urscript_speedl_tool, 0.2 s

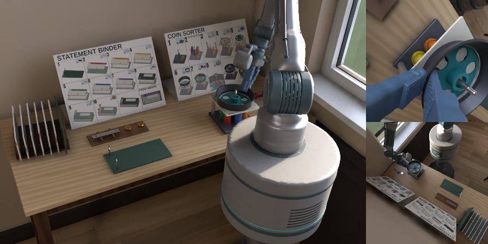R 282 948 1534, -25 91 -32, -55 -41 -73, 3. Base. Camera 1076, 2 59 81, 100 -3 0

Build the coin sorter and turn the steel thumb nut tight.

speedl(in_tool([-0.002, -0.002, -0.009, 0.00, 0.00, 0.00]), a=5)
rq_move(255)
set_base([0.000, 0.000, 0.00])
